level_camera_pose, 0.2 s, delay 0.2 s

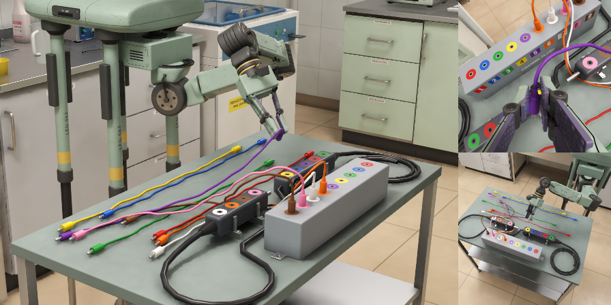R 122 551 1726, 42 76 -50, -89 24 -38, 14. Base. Camera 1576, 0 33 94, 100 -1 0
R530638682542576450411524462014 B500500500

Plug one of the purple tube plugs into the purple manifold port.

R541637666557558442421519441000
